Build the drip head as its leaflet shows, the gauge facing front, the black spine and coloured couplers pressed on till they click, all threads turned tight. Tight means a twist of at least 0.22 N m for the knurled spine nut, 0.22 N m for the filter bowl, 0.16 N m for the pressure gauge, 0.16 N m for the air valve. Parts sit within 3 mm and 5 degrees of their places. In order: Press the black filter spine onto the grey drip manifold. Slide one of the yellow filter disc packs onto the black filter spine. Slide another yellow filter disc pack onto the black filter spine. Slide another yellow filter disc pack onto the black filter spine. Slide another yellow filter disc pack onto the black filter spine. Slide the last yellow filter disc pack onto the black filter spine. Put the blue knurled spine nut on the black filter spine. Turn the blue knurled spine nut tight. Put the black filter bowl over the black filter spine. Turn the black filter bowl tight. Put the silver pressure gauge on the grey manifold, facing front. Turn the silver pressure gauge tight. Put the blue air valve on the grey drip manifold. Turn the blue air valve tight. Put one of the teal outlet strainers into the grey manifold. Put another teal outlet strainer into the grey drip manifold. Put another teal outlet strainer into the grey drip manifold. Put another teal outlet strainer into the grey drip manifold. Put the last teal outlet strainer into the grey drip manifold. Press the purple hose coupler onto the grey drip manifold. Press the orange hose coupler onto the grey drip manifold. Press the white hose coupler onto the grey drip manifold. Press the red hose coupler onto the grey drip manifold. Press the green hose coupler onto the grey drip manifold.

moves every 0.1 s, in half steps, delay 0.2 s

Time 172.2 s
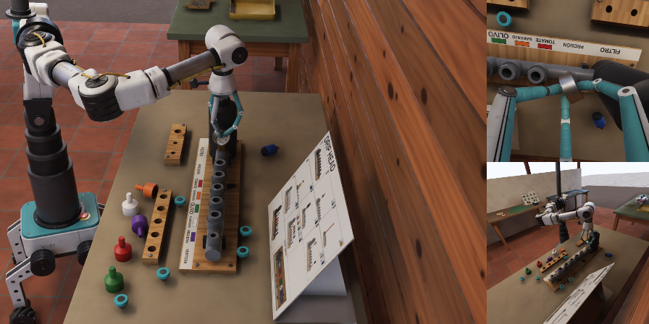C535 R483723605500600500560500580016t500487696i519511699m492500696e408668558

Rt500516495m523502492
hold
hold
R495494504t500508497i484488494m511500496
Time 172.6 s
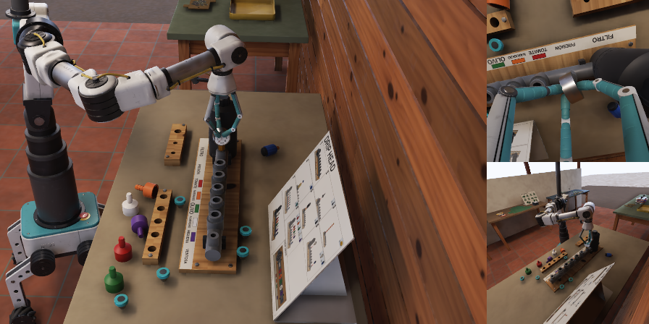C535 R482723604500600500569500572016t500487697i519511699m492500696e408668558

R496490506t500500499i500499500m500499500
R496478506t500499500i501500500m499500500
R496468506500496500500t500499500i501500500m499501500
R494464511502484499500t500499500i501501500m499502500
R493470516502468499500t500498500i502501500m499502500
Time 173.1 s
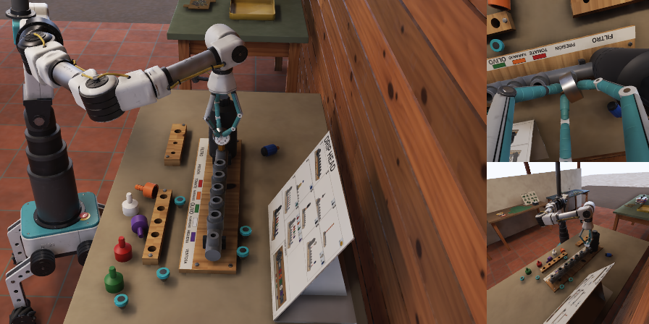C535 R482720605500600500568500573022t500484697i521512700m489500696e409667558

R494482513500442500500t500492501i504502500m491509501
R496492506499420498500t500492502i502501500m489511502
R496496502499396498500t500493502
R498496501500382500500t500496501m496505502
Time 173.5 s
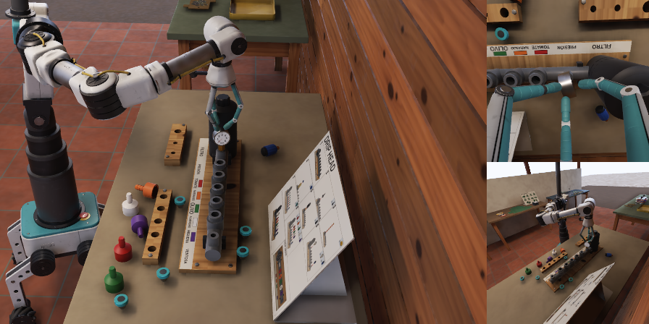C535 R482717607500600500543500590034t500478698i524514700m482508697e409667559

R498496501500372500500e500496500
R499498503500368500500m499501501
R496498502500368500500t500499500
R496498502500368500500
